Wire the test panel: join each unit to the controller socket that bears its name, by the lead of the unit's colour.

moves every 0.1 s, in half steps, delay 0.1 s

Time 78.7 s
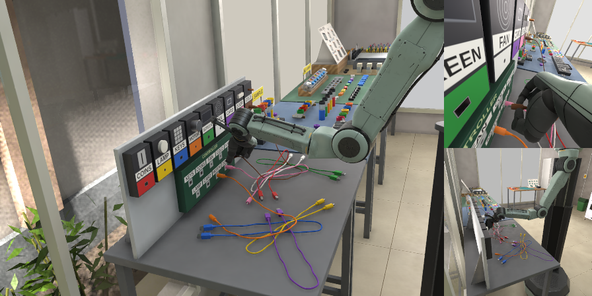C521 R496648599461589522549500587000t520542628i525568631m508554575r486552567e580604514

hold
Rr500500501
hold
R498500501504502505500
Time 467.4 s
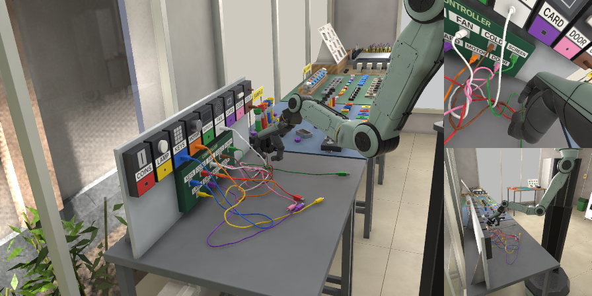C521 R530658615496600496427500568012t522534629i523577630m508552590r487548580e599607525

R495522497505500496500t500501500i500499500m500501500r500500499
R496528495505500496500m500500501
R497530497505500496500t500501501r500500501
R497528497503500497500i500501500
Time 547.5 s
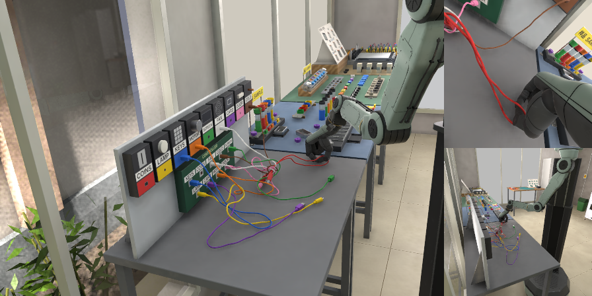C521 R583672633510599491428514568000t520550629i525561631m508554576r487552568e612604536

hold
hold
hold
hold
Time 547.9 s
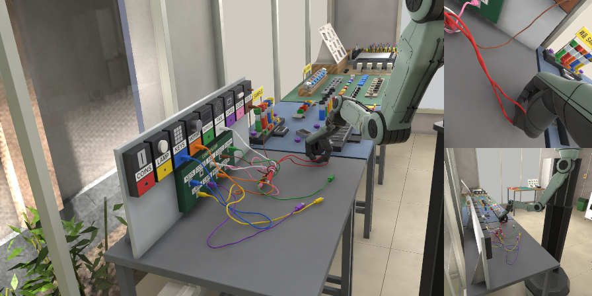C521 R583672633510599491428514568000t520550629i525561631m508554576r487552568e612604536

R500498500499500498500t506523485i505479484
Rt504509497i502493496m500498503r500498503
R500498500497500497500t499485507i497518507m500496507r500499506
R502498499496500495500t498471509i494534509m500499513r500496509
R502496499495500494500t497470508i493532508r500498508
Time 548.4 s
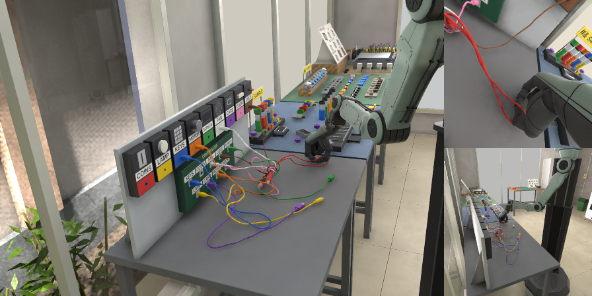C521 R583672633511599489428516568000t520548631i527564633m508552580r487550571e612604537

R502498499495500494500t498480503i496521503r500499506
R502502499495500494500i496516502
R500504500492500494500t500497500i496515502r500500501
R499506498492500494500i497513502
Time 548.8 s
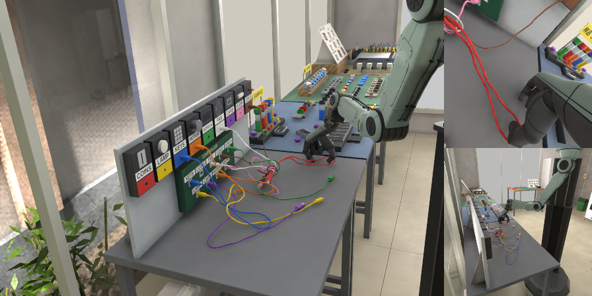C521 R584670632516598486429521567036t517517638i520591638m508553590r487548580e610602540

R500506497494500492500t502500500i497513502
R502506496494500492500
R500506497494500492500i497511502
R500506497492500494500i497510502
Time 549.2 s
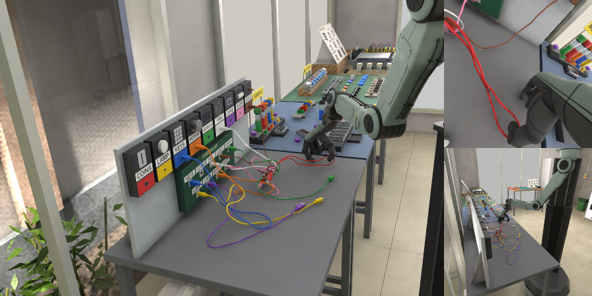C521 R584669632519597483430526566038t519517638i520596639m508553590r487548580e610601541

R502506496493500495500i497510502
R504504492495500494500i498509502
R507500489i498508502
R507498486496500495500
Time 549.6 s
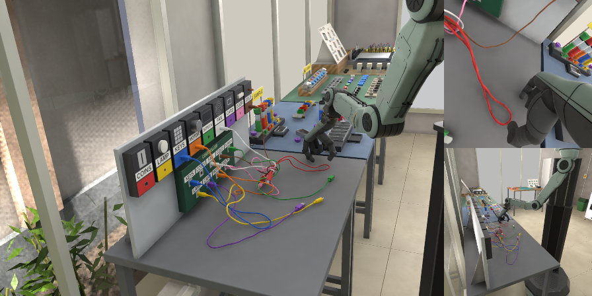C521 R585668632522595480430530565040t520517638i519599640m508553590r487548580e609601542

R507496486495500497500i499503501
R507494486i499499500
R508490488497500497500i500496500
R507486489497500497500i501493499
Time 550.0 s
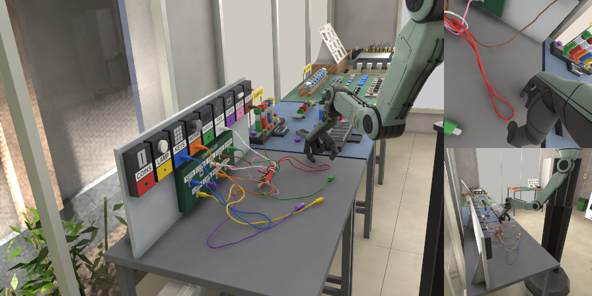C521 R586666629524595478431532565042t520517638i518604642m508553590r487548580e610602540

R505488491i501493498
R505492493499500498500
R502496496
R500498497
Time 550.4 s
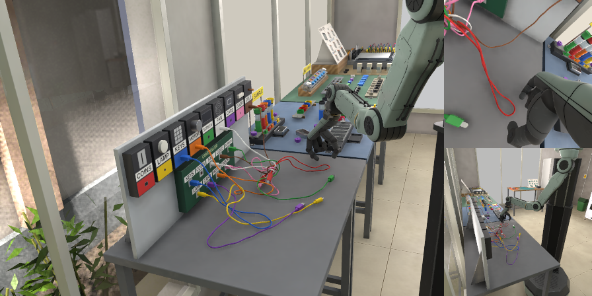C521 R588664627525594477432534564039t520517638i520596640m508553590r487548580e610602539

hold
hold
Rt501502497i501498497
R496502498501502504500t502505491i502494491
R492504496504502507500t502508491i502492492
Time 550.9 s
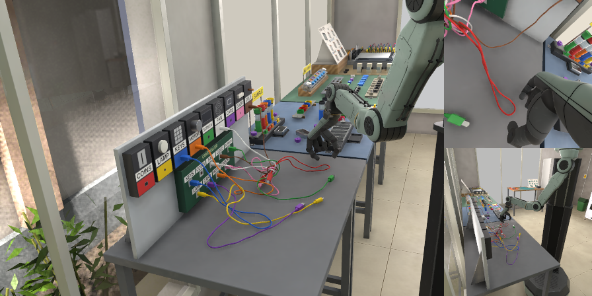C521 R588664626525594477432534564037t520517638i520595639m508553590r487548580e610602539

R491504495505504509500t502509494i502491495
R491504495506504511500t501510498i502491499
R489506493507504512500i501490500
R489508493507506512500i501490500
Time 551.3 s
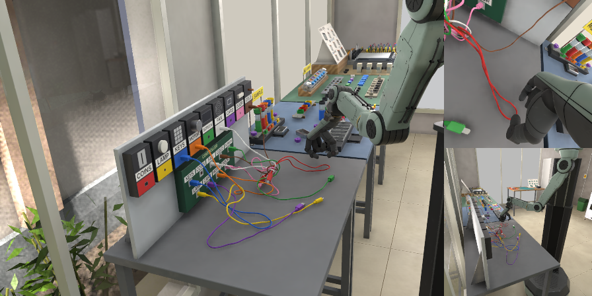C521 R585665626517597480431526568018t522530629i523582631m508553590r487548580e611605534

R489506493507506512500t500504500i500495500
R488506492507504512500t500507500i500497500
R488506492509504511500t500499499i501497499m500500499r500500499
R488508492507504512500t501506496i502488495m500500497r500500497
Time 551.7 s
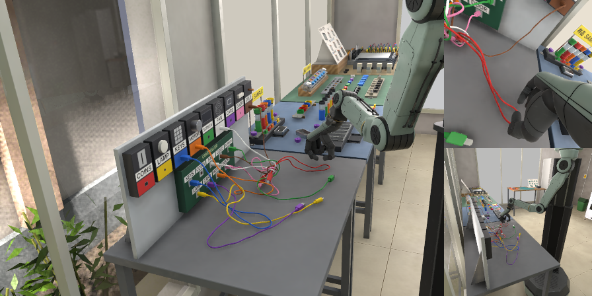C521 R582666624507599485432516571008t522536629i524575631m508553590r487548580e612608528

R489506493507504512500t500499500i500499500m499500500r500501500
R489506493507504512500t499502502i499503502m500500501r500500501
R489506493506504511500t500500501i500503501
R491508495506504508500t500502501i500502501m500500501
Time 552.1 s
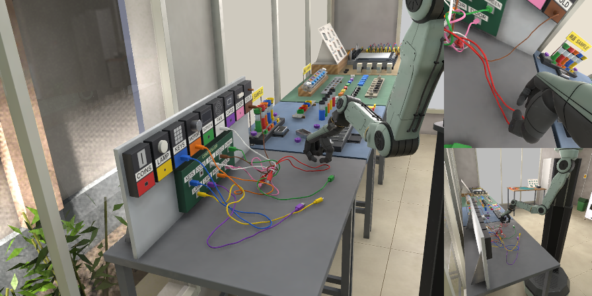C521 R579668623499600490433507574006t522537628i524571630m508553589r487549579e613609524

R493510498505504506500t500501500
R497516497504502505500
R499518498
R500518500
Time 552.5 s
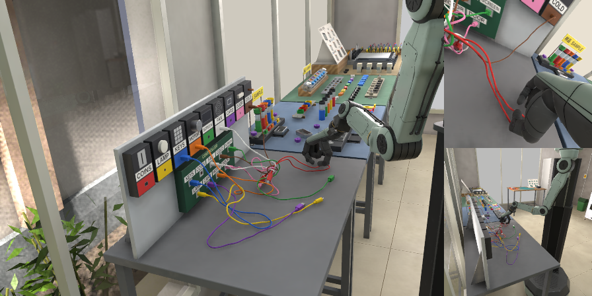C521 R577671622494600494435500576005t522539629i524573631m508553590r487548580e614610521

R500516500
R500512500
R500508500
hold
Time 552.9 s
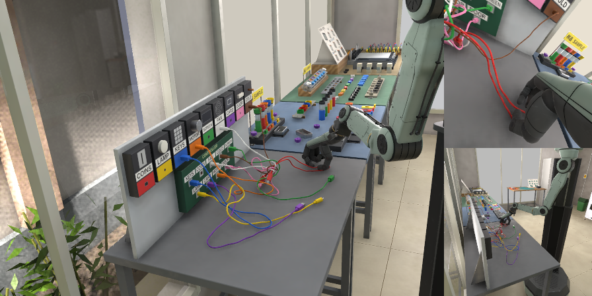C521 R577674622494600494435500576005t522539629i524573631m508553590r487548580e614610521

hold
Rt500501500i500499500
Rt500505500i500495500
hold
Rt500504500i501495500
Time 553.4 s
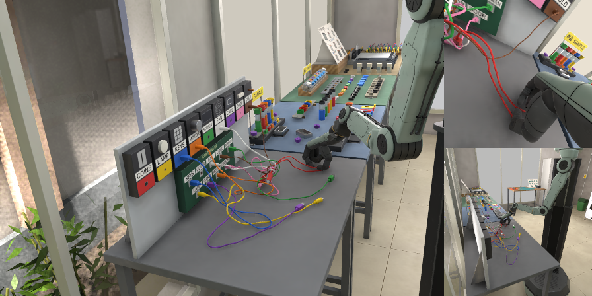C521 R577674623494600494435500576000t522542629i524569631m508553590r487548580e614610521

Rt500503500i501495500
Rt500503500i501495500
Rt500504500i500495500
Rt499504500i500495499
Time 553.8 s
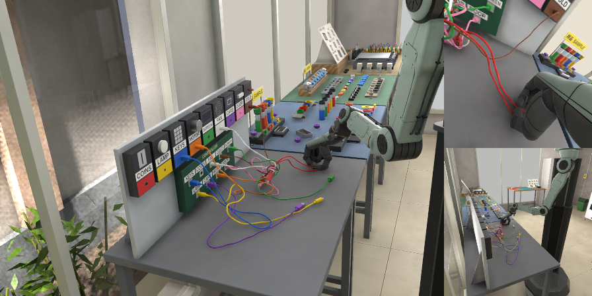C521 R577674623494600494435500576000t523544629i525565631m508553590r487548580e614610521

Rt500505500i501495499
Rt500503498i501497498m500500499
Rt500506496i501494496m500500497r500500497
Rt500509495i501491495m500500496r500500496
Rm500500496
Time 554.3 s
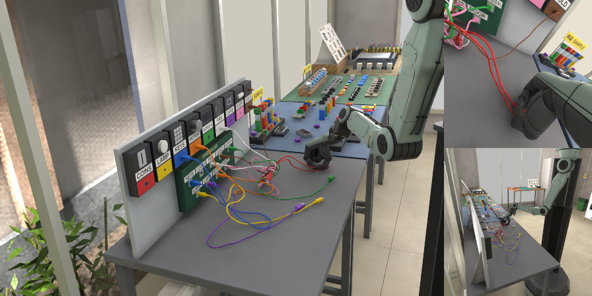C521 R577674623494600494435500576000t523546629i525562631m508553587r487548577e614610521

Rt501508496m500500496r500500497
Rm500500496r500500497
Rm500500496r500500497
Rm500500496r500501497
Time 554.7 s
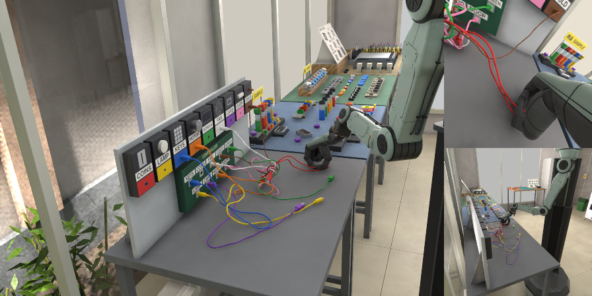C521 R577674623494600494435500576000t523546629i525562631m508553582r487548573e614610521

Rm500500496r500501497
Rm500500497r500501497
Rm500501497r500501497
R500498500r500501498
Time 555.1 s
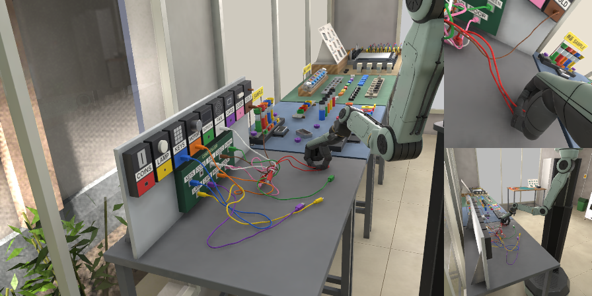C521 R577674623494600494435500576000t523546629i525562631m508553577r487550569e614610521

R501492502r500502498
R504482502
R507472505
R509462508500498500500
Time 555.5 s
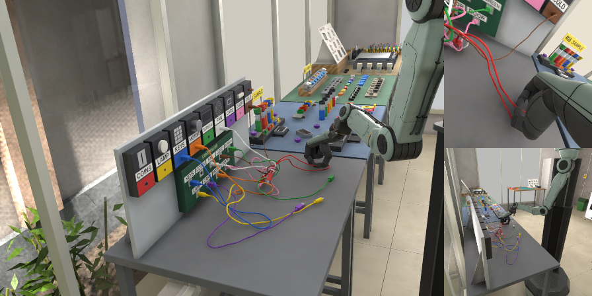C521 R578671623494600494435500576000t523546629i525562631m508554576r487552567e614610521

R511452514503498500500
R514442517506496501500
R518436519507496499500
R521430522507496499500
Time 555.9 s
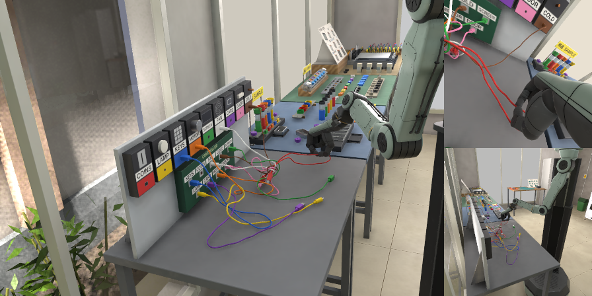C521 R581660626494600498433498574000t523546629i525562631m508554576r487552567e614610523

R519430523507494499500
R518430524508494501500
R516432523508496501500
R515432521507496502500
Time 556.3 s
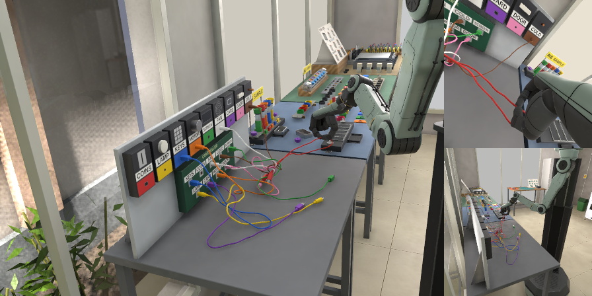C521 R585642632494600505430492571000t523546629i525562631m508554576r487552567e616608528

R511434520507494505500
R508436519508494506500
R505438519508494506500
R504442517505494506500
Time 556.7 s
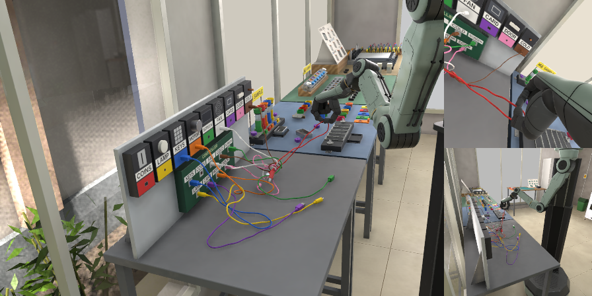C521 R587628637489599510427485567000t523546629i525562631m508554576r487552567e618605533

R504446517505496506500
R505458512505496506500
R502472506
R500486503
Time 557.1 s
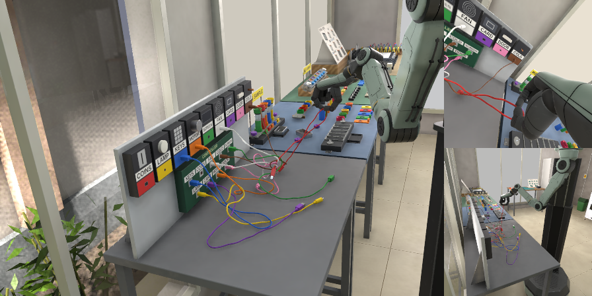C521 R588618640485598513426480564000t523546629i525562631m508554576r487552567e619603538

hold
R500500500
hold
hold
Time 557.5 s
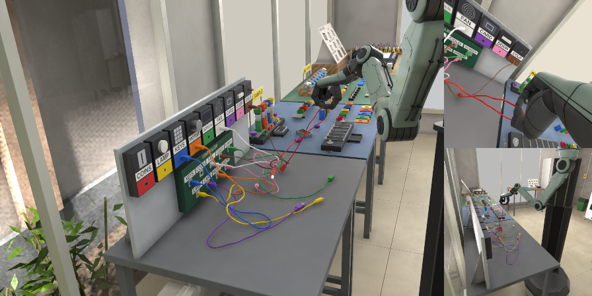C521 R588618640485598513426480564000t523546629i525562631m508554576r487552567e619603538

hold
R509502495500502500500
R520506486499504498500
R537512475497506497500
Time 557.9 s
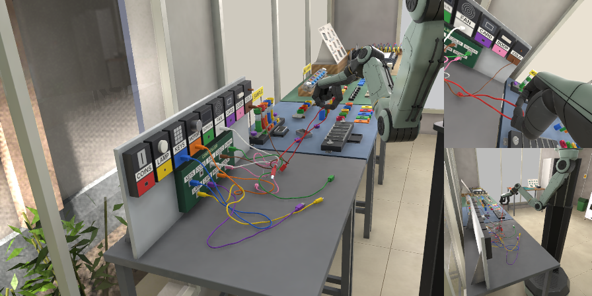C521 R590618639486598513427481566000t523546629i525562631m508554576r487552567e619604537

R549518468495510497500
R553524464493512495500
R555532466494512492500
R546544470492512491500
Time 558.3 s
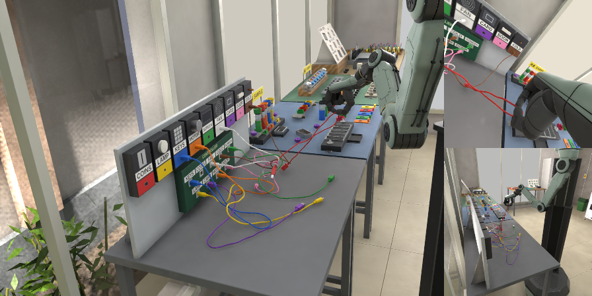C521 R601624631490599510432486572000t523546629i525562631m508554576r487552567e622607529

R539556475490512490500
R535562479490512490500
R529566481491514492500
R520568481492512494500
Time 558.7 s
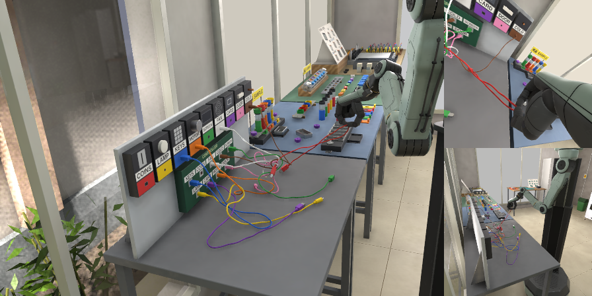C521 R610638626497600503439496579000t523546629i525562631m508554576r487552567e622610522

R510568484493510495500
R496570485495510497500
R483570488497510497500
R478570489500508497500
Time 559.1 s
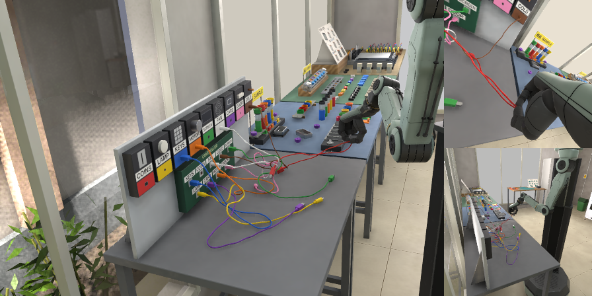C521 R610651623499600499445500583000t523546629i525562631m508554576r487552567e621611518

R475568489502508499500
R478562489
R481552492501504502500
R486542496
